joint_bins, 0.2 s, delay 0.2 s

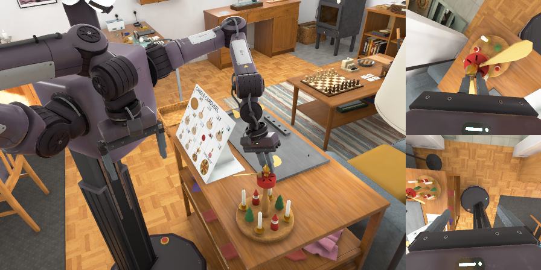R joints 163 47 -116 138 -76 54 -154, 292 -164 1242, 0 0 -100, -50 -87 0, 110. L joints 105 53 -117 118 -57 -14 -125, 494 182 1006, 35 -11 -93, -93 7 -36, 14. Torso joints 814. Base. Camera 690 -514 1651, -43 70 -57, 88 47 -9

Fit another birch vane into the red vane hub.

128 128 128 128 128 128 128 255 138 134 134 138 113 135 139 45 128 128 128 128
